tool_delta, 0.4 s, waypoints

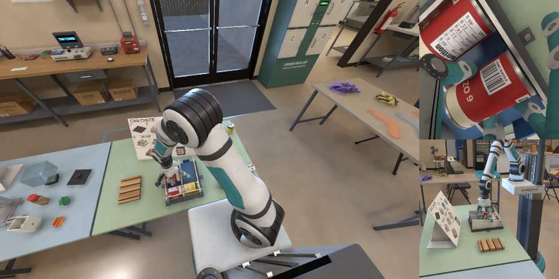R -217 788 357, 0 100 -1, -26 1 97, 54, tips 0 -36 147, 89 -29 145, 20 29 147, -19 28 147, -99 -32 140. Base. Camera 879, 0 77 63, 100 0 0

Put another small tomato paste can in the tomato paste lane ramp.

R499500522499500501485t500512496i500500500m497491497r503491497l500500500
